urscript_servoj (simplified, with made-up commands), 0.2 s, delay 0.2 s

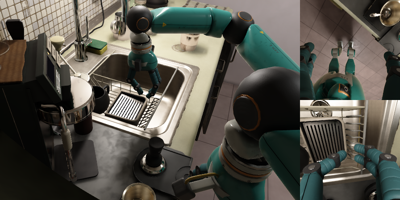R joints 58 107 -29 84 -70 100 35, 415 -543 58, -12 8 -99, -83 54 14, 13, tips 0 -15 145, 12 16 147, -12 16 147. L joints 143 34 -76 81 -62 99 -8, 434 -68 184, 0 0 -100, 0 -100 0, 126, tips 0 75 145, 12 -74 147, -12 -74 147. Torso joints 391. Camera 605 73 565, -25 -72 -64, -96 25 9
right: servoj([1.0088, 1.8739, -0.5131, 1.4663, -1.2204, 1.7465, 0.6195])
right: rq_move(228)
right: set_thumb([0.000, -0.015, 0.145])
right: set_index([0.012, 0.016, 0.147])
right: set_middle([-0.012, 0.016, 0.147])
left: servoj([2.4891, 0.5893, -1.3302, 1.4171, -1.0825, 1.7196, -0.1478])
left: rq_move(0)
left: set_thumb([0.000, 0.075, 0.145])
left: set_index([0.012, -0.074, 0.147])
left: set_middle([-0.012, -0.074, 0.147])
set_torso([0.391])

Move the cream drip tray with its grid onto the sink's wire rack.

right: servoj([0.9639, 2.1594, -0.5932, 1.6785, -1.0826, 1.4435, 0.6351])
right: rq_move(225)
right: set_thumb([0.000, -0.016, 0.145])
left: servoj([2.4893, 0.5882, -1.3303, 1.4161, -1.0830, 1.7196, -0.1479])
